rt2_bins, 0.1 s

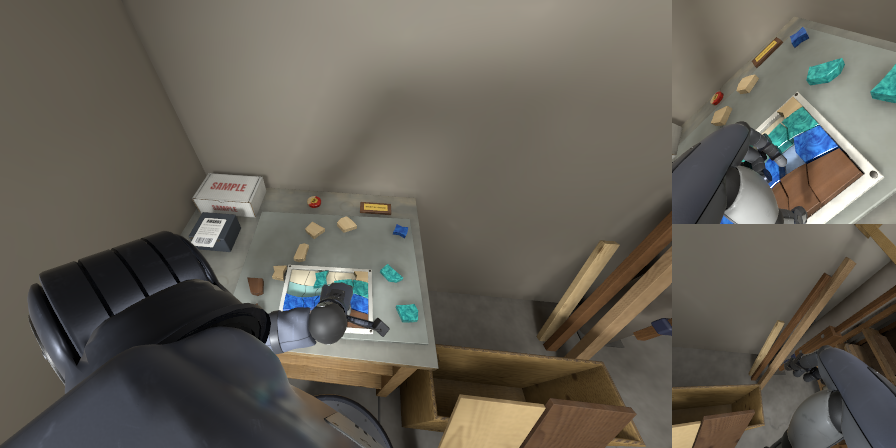R 487 -364 438, 0 0 -100, 100 0 0, 96, tips 15 -12 123, 21 106 124, 4 106 125, -13 107 122, -28 104 102. L 326 208 56, 0 0 -100, -87 -49 0, 32, tips 15 -14 124, 15 -77 126, 7 -44 72, -10 -40 64, -21 -39 58. Head 40 50. Camera 109 49 736, 49 41 -77, 64 -77 0

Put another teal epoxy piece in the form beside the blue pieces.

0 128 128 128 128 128 128 0 128 128 128 128 128 128 128 128 128 128 128 128 128 128 128 131 137 130 128 128 104 183 128 126 128 128 129 128 128 128 128 128 128 128 128 128 128 128 128
